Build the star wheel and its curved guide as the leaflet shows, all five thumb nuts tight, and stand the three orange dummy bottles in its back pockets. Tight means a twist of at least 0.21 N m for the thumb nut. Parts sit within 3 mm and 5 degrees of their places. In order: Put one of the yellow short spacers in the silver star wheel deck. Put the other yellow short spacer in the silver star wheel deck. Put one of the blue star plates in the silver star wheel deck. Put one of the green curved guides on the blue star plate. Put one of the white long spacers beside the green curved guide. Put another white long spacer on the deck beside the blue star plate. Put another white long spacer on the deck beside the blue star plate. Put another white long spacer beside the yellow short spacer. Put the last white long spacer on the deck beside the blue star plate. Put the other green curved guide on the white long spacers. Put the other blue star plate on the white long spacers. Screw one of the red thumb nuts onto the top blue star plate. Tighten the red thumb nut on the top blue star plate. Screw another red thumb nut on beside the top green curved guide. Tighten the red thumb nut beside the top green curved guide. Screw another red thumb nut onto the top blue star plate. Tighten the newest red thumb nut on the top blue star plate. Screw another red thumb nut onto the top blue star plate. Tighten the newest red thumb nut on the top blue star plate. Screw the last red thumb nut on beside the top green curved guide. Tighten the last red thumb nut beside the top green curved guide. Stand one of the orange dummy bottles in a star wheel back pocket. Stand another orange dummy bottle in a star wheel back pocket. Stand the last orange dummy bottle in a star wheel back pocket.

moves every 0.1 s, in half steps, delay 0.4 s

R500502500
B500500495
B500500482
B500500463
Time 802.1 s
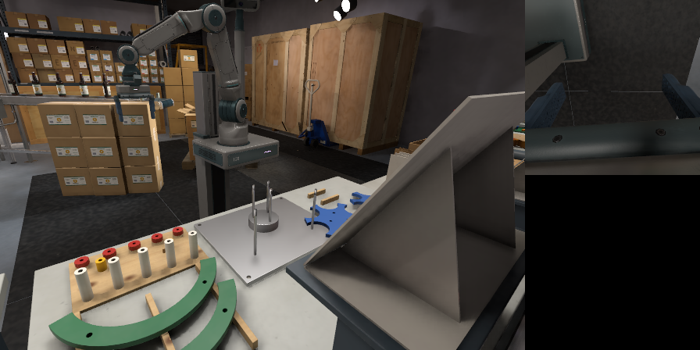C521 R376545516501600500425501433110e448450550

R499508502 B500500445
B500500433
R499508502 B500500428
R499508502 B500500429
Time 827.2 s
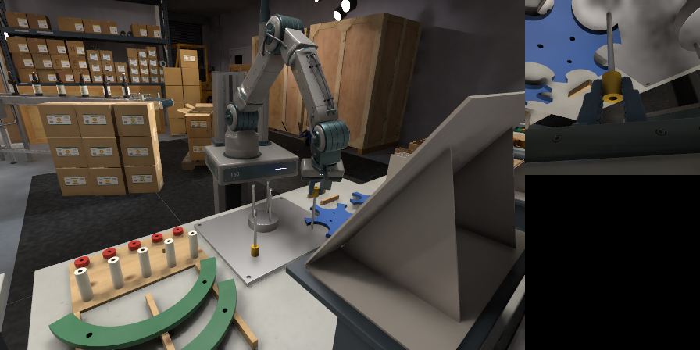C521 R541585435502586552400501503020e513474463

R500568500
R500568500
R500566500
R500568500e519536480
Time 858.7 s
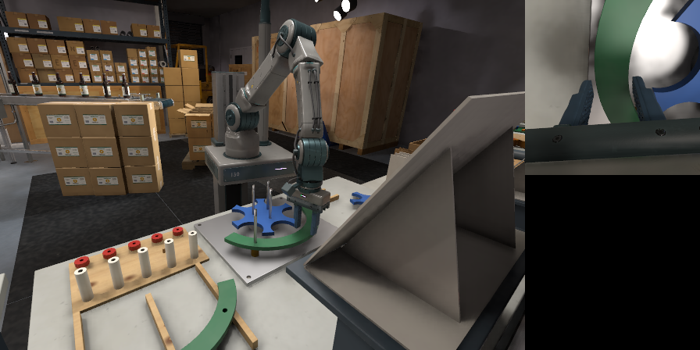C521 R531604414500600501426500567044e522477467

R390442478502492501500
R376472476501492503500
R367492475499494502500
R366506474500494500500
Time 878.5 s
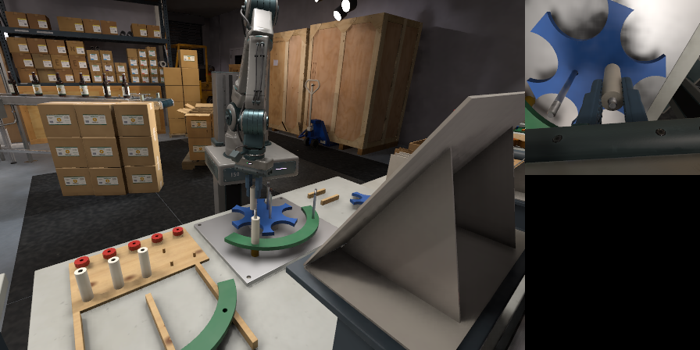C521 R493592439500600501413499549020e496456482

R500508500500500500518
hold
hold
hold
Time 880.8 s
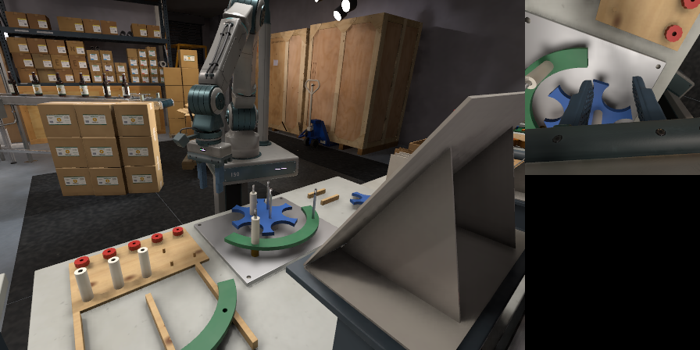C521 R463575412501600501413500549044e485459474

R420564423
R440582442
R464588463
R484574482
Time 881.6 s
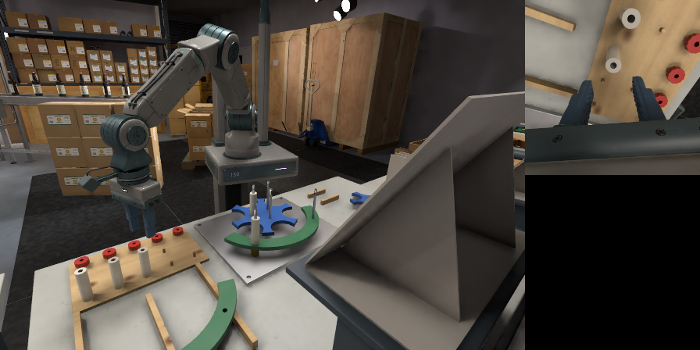C521 R430590381501600501413500549044e467486445

hold
R500518500
R500532500500498500500
R500548500
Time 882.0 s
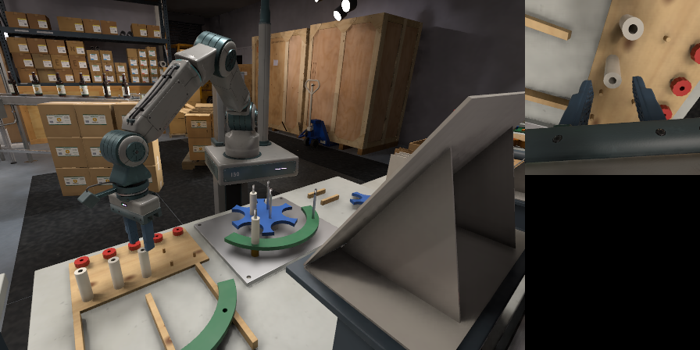C521 R429596381501600501413500549044e466489443

R501554498
R500550500
R500540500
R500526500
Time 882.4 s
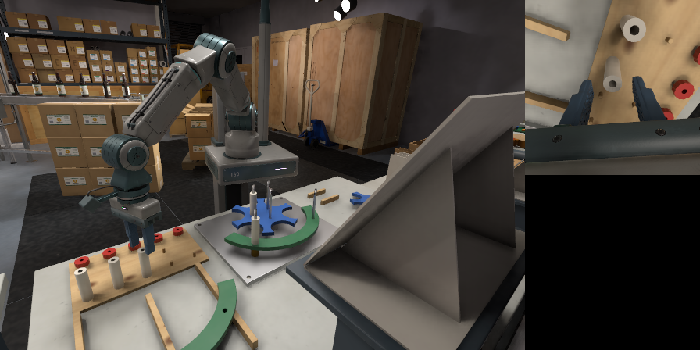C521 R429599381501600501412500548044e466490443

hold
hold
R502506501498500499460
R500508500500500500460
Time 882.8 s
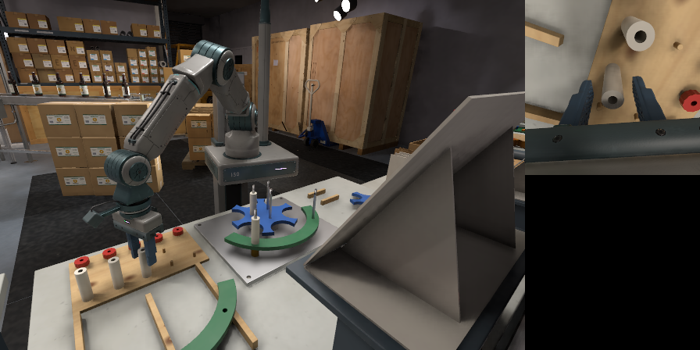C521 R429607381501600501412500548044e465495440

R500508500500500500467
R500508500
hold
hold
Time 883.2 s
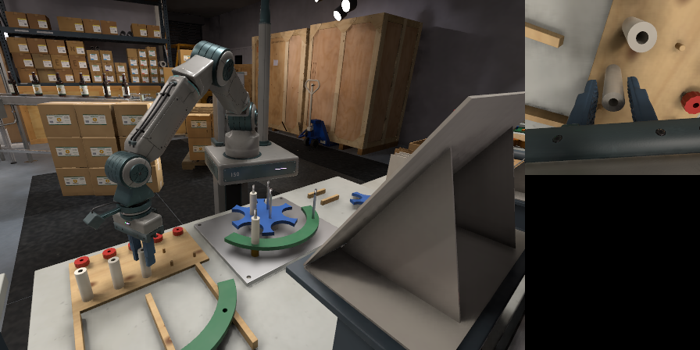C521 R430607381501600500412501548020e464495440

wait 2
R500498500
R500488500
R500470500
R503460503
R517452511
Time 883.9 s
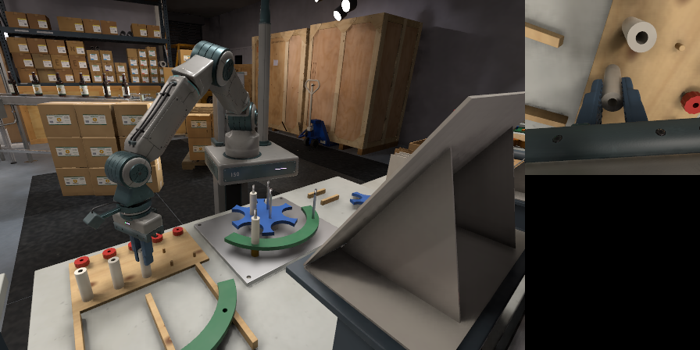C521 R429608381501600500412501548020e464495440

R533450525
R559448540
R579450555e560428553
R594456566
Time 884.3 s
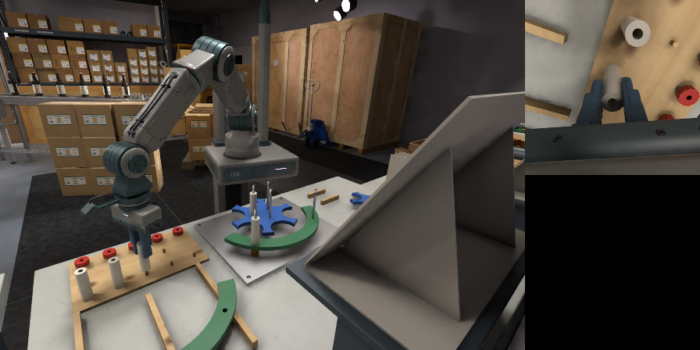C521 R430601381501600500412501548020e465491442

R599460568
R600462571
R600464571
R602466571
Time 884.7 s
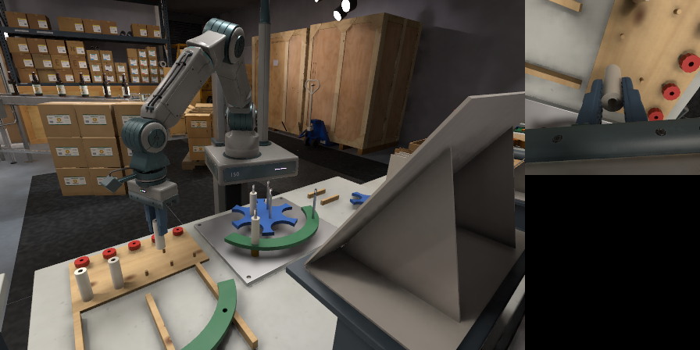C521 R440589388501600500412501548020e473479450

R601466569
R601464569
R601464569
R603466570
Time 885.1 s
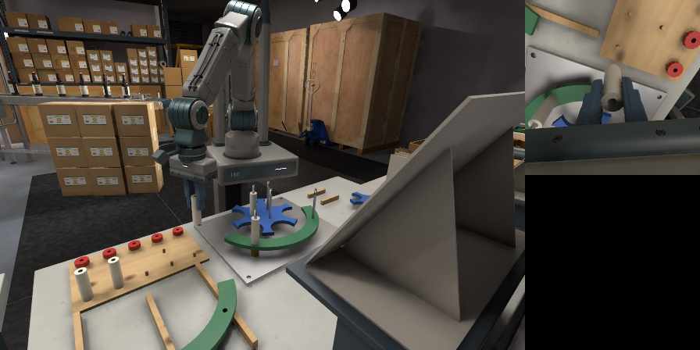C521 R460580402501600500412501548020e485465465

R601470569
R598478567
R589490561
R569510548
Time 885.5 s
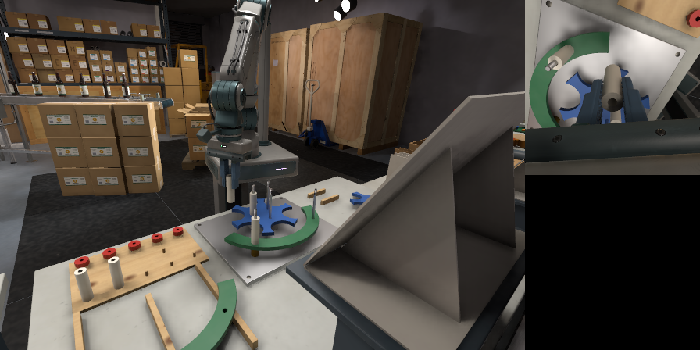C521 R481571416500600500412500548020e491456482

R544528529
R522530514
R509524504
R500514500
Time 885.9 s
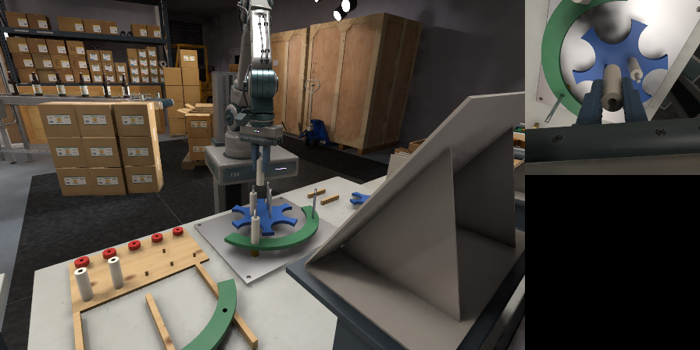C521 R501565429500600500412500548020e493451496

hold
hold
hold
hold
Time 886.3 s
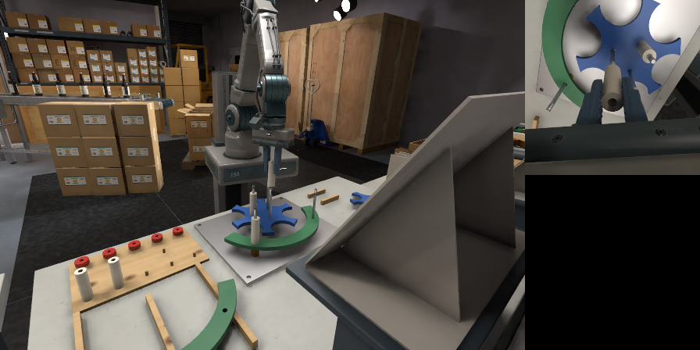C521 R507568433500600501412500548020e494451497

R500510500
R500514500
R500518500
R500520500
R500520500
R500518500
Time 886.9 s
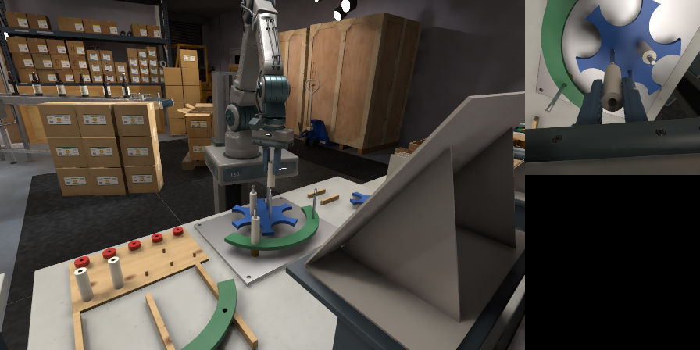C521 R506569433500600501412500548020e494451496

R500518500
R500518500
R500520500
R500520500
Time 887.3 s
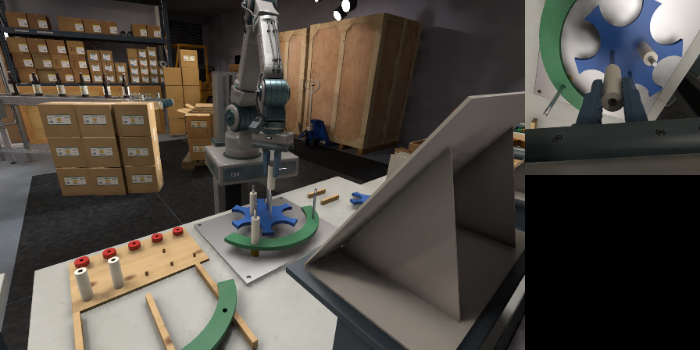C521 R506571433500600501412500548020e495451495

R500520500
R500518500
R499518502
R499518502
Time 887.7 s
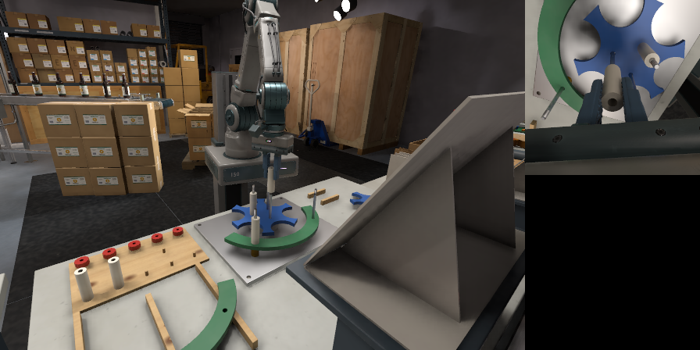C521 R506573433500600501412500548020e496452494

hold
R500510500
hold
hold
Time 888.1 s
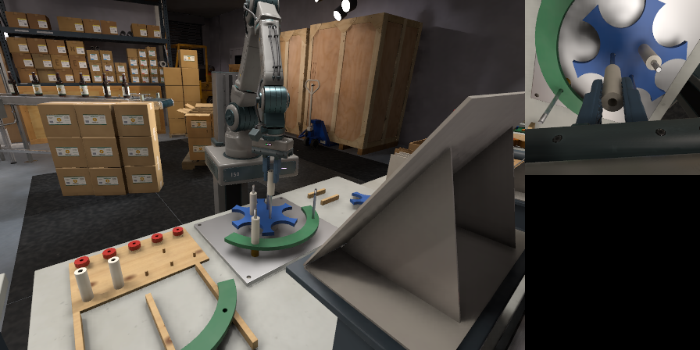C521 R506575433500600501412500548020e497453492

R500520500
R500536500
R500554500
R500566500
R500572500
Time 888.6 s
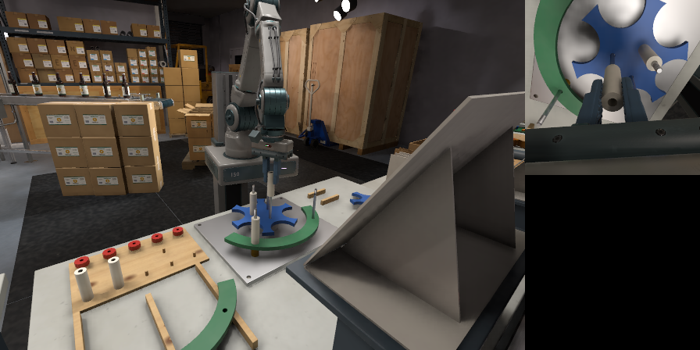C521 R506576433500600501412500548020e497453491

R500572500
R500560500
R500544500
R500526500
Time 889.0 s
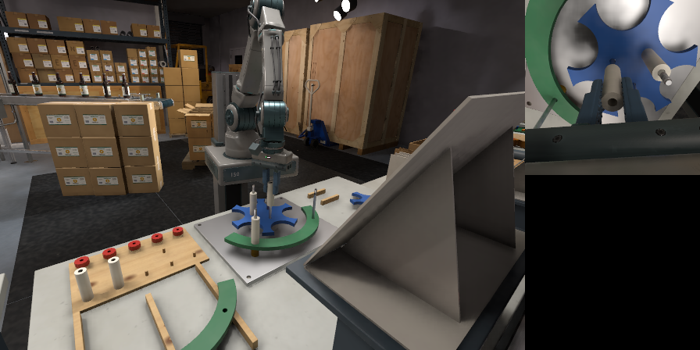C521 R506586433500600501412500548020e500456485

hold
hold
R500508500
hold
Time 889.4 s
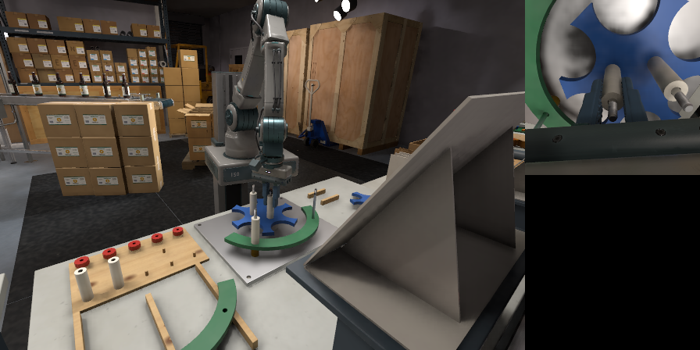C521 R507596433500600501412500548020e503461477

R500508500500500500518
hold
hold
hold
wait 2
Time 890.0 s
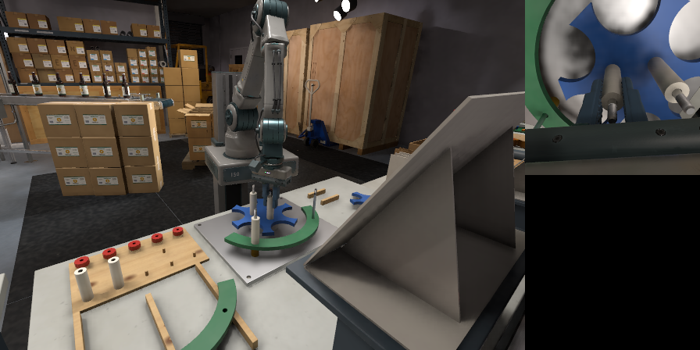C521 R506596433500600501412500548028e503461476

R500498500
R500484500
R500462500
R498444499500500500506
R493430497
R481424490
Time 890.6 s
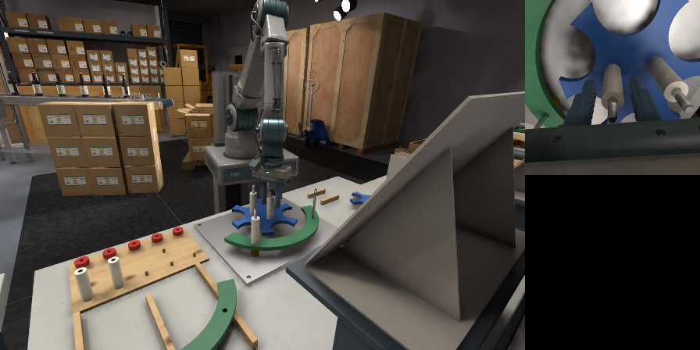C521 R506595433500600501412500548038e503461477

R458432471
R433446452
R412474437
R400498429
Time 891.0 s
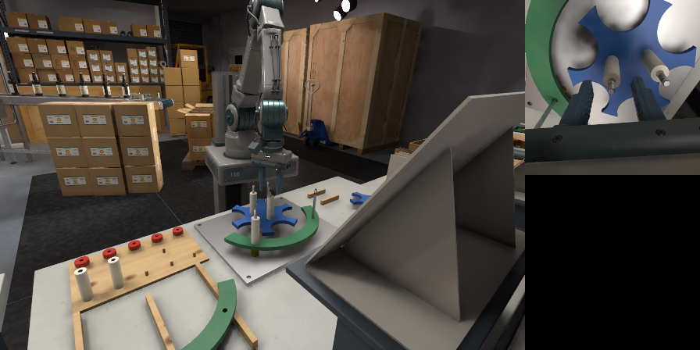C521 R506582433500600500412500548044e500456486

R396520428
R396528428
R398534429
R398534429
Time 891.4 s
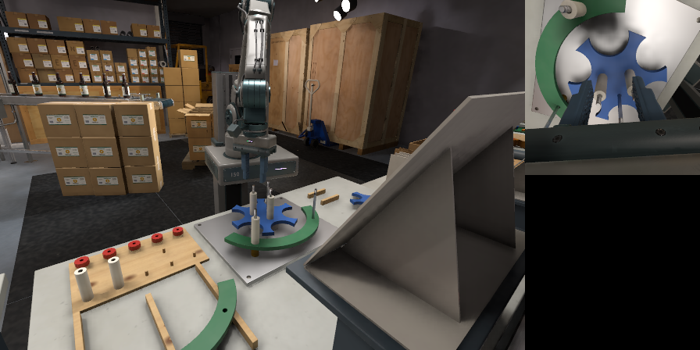C521 R491571423501600501412500548044e493453489

R398534429
R396532428
R396534428e460554429
R398534429
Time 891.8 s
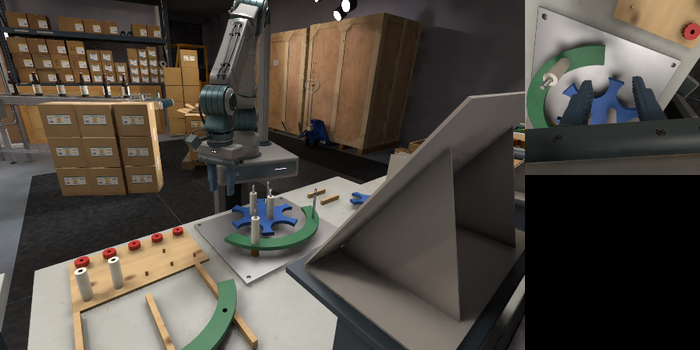C521 R471575408501600501412500548044e489459475

R400534429
R398534429
R398540429
R403546431
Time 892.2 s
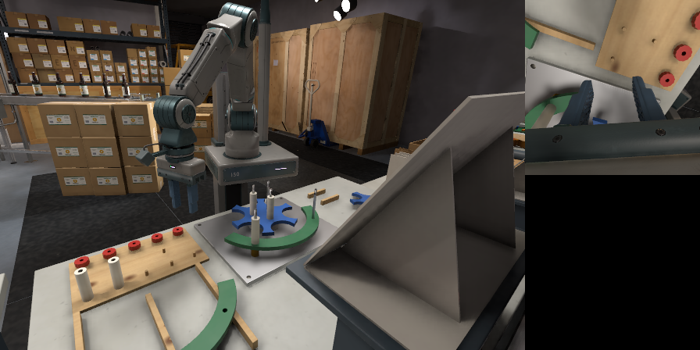C521 R450581394501600501412501548044e480469460

R418550442
R434552455
R460546472
R482538486
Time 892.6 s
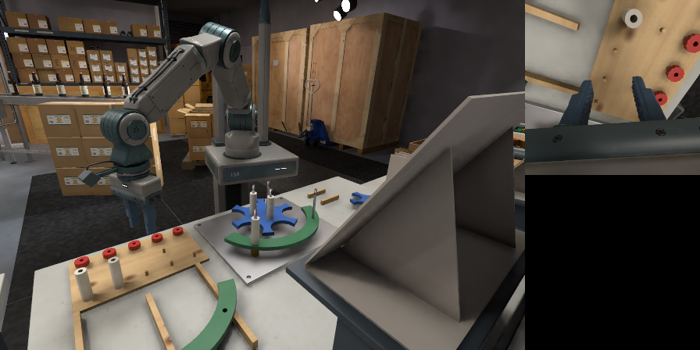C521 R429587380501600501412501548044e469483447

R496524494
hold
hold
hold
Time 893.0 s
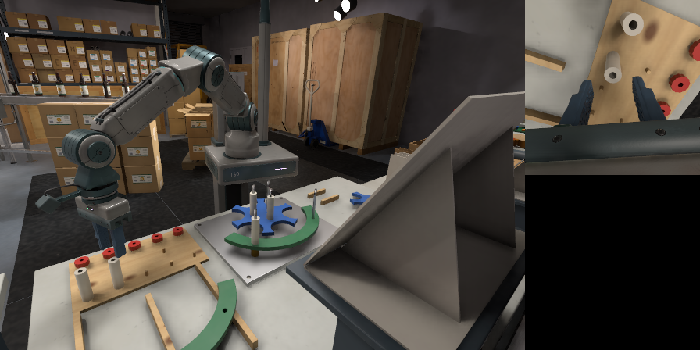C521 R417595372501600501412501548044e458498440

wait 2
R500518500
R499532502
R499548502
R500554500
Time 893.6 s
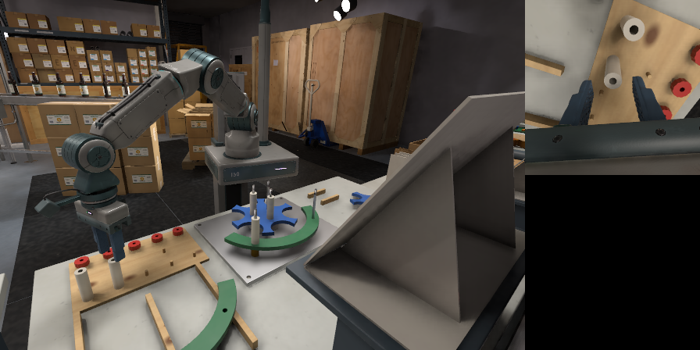C521 R417596371501600500412501548044e458500439

R502552501
R500542500
R500526500
R500514500
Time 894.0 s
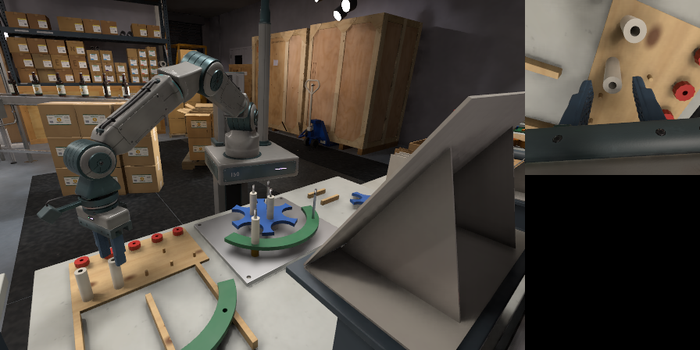C521 R417601371501600500412501548044e457502438

hold
R500508500500498500460
R500508500500498500460
R500508500500500500460
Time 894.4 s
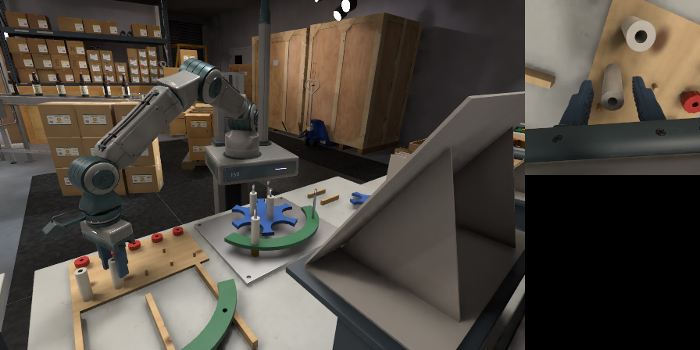C521 R417608372501600500412501548044e457506436

R500506500500500500480
hold
hold
hold
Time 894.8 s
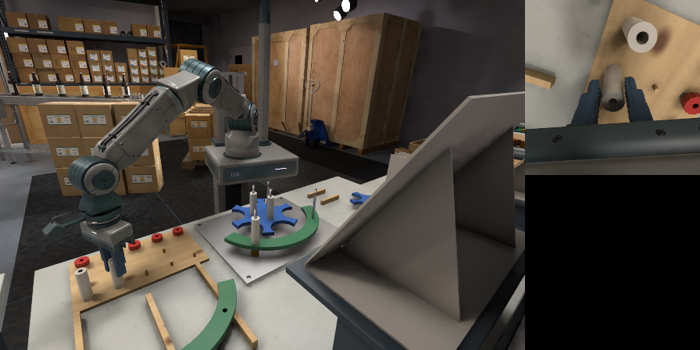C521 R417608371501600500412501548020e456506436

R500498500
R500488500
R501470503
R503460503
R518454510
R538454518
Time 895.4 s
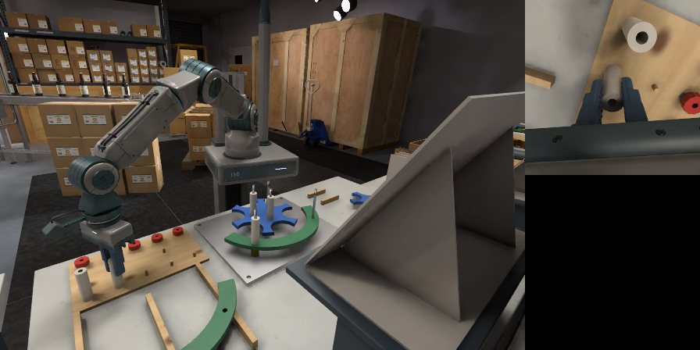C521 R417607371501600500412501548020e456506437

R570456536
R595460549502500501500
R609466555
R615472557
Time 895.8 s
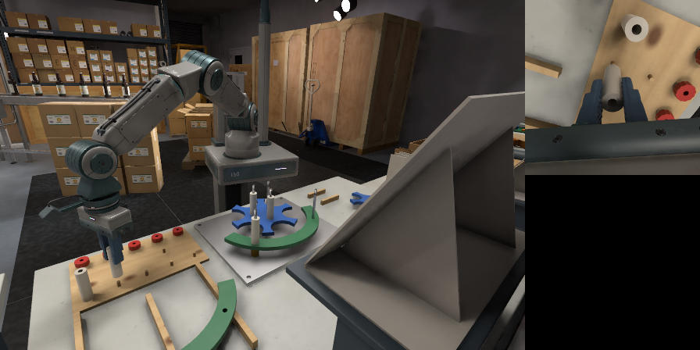C521 R418599372501600500412501547020e458500439

R614476559e573434553
R616476560
R616476560
R616476560
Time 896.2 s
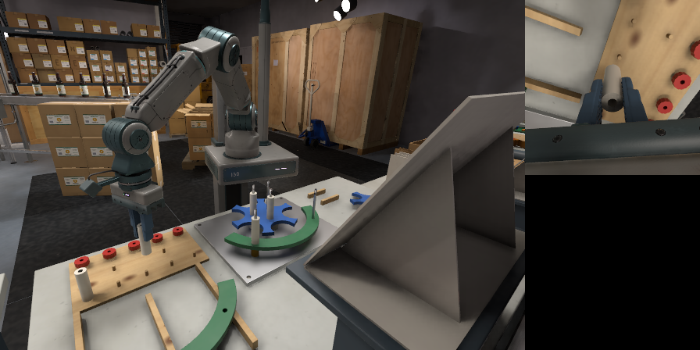C521 R435589381501600500412500548020e470484446

R614478559
R616478560
R617478558
R616476560
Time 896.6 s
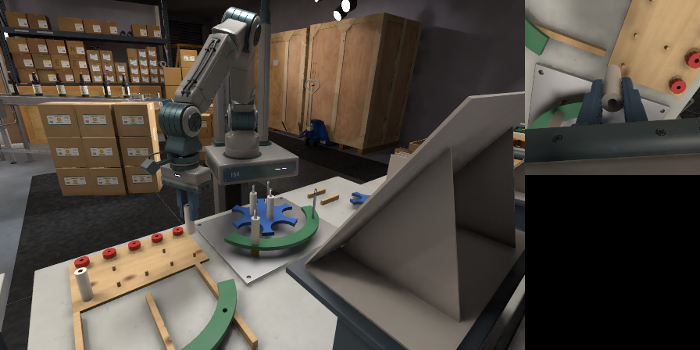C521 R459582392500600501412500548020e484471458

R614476559
R614478559
R617478558
R617478558
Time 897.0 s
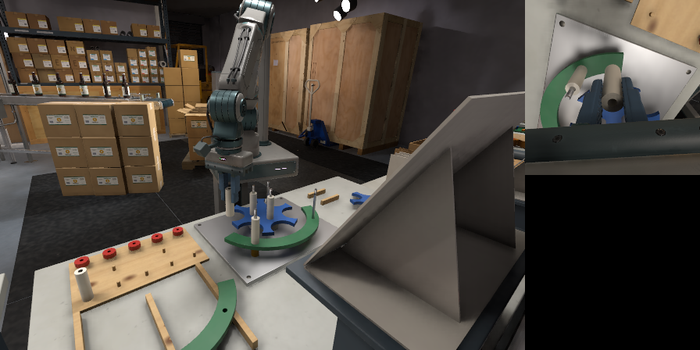C521 R482576404500600501412500548020e494462471

R616478560
R614482559
R612490558
R604500552
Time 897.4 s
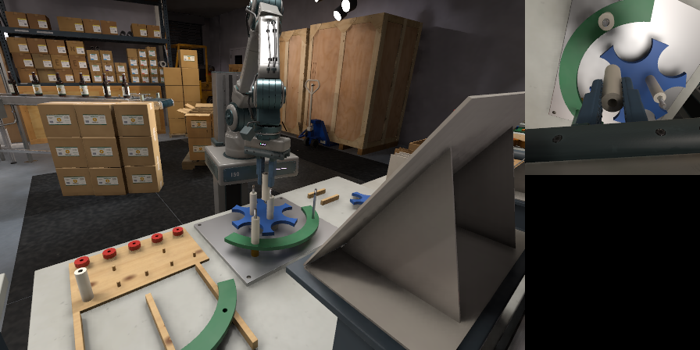C521 R505570416500600501412499548020e500456484

R581518541
R554532527
R525532513
R507524503
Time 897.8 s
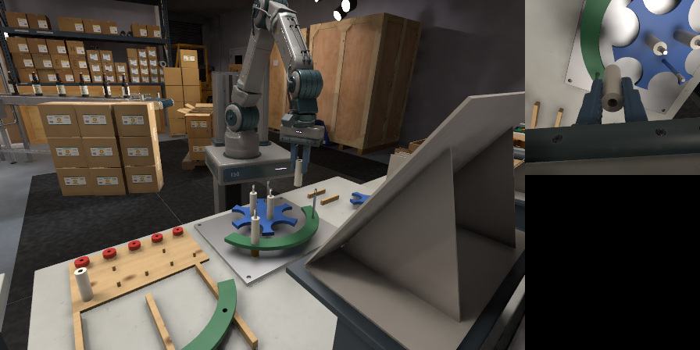C521 R528565428500600501412499548020e504454494

R500514500
hold
hold
hold
